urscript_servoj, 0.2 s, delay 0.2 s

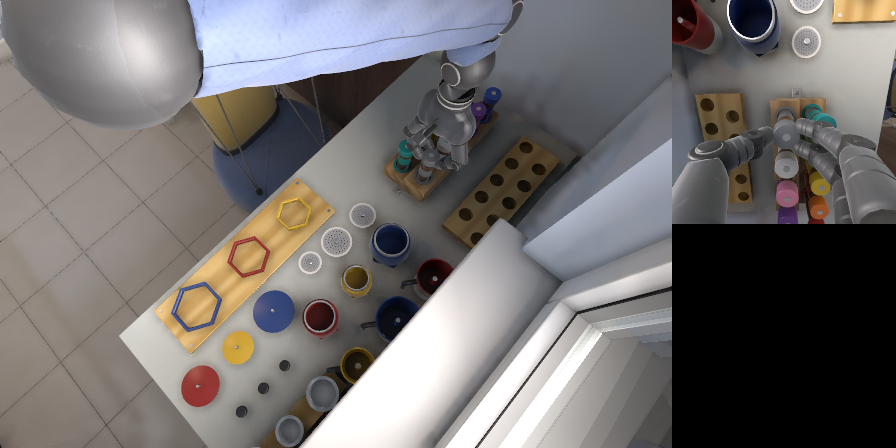R joints 101 22 -116 104 -67 4 -1, 721 -41 931, 0 -1 -100, -99 14 0, 23, tips 0 -23 175, 15 23 178, -15 22 178. Torso joints 771. Base. Camera 866 -471 1655, -26 24 -94, 76 65 -4
servoj([1.7570, 0.3821, -2.0220, 1.8200, -1.1684, 0.0712, -0.0155])
rq_move(216)
set_thumb([0.000, -0.023, 0.175])
set_index([0.015, 0.023, 0.178])
set_middle([-0.015, 0.022, 0.178])
set_torso([0.771])
set_base([0.000, 0.000, 0.0000])

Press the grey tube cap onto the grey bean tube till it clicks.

servoj([1.7432, 0.3808, -2.0268, 1.8126, -1.1611, 0.0586, -0.0213])
rq_move(241)
set_thumb([0.000, 0.014, 0.156])
set_index([0.015, -0.009, 0.163])
set_middle([-0.015, -0.010, 0.163])
set_base([0.000, 0.000, 0.0002])
